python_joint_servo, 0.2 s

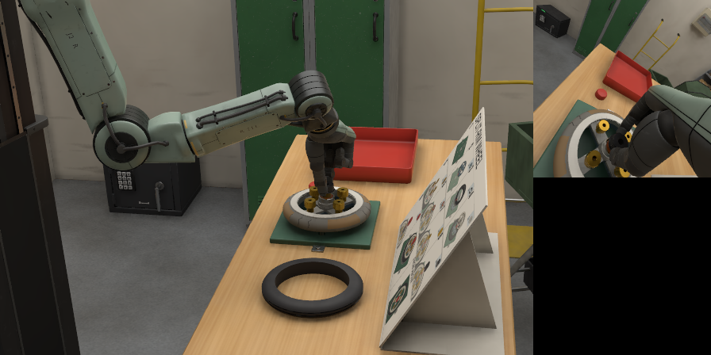R joints -32 9 96 32 -86 -58, 430 357 93, 0 1 -100, -5 100 1, 11, tips 18 34 148, 21 74 151, 8 54 75, -13 51 68. Torso joints 828. Camera 1048 -1081 804, -42 81 -41, 89 45 -5
arm.servo_j([-0.552, 0.165, 1.676, 0.567, -1.503, -1.013])
arm.gripper.move(0.011)
arm.move_thumb(0.018, 0.034, 0.148)
arm.move_index(0.021, 0.074, 0.151)
arm.move_middle(0.008, 0.054, 0.075)
arm.move_ring(-0.013, 0.051, 0.068)
torso.move(0.828)

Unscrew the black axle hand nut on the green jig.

arm.servo_j([-0.549, 0.167, 1.672, 0.562, -1.507, -1.013])
arm.gripper.move(0.000)
arm.move_thumb(0.018, 0.037, 0.147)
arm.move_index(0.021, 0.071, 0.150)
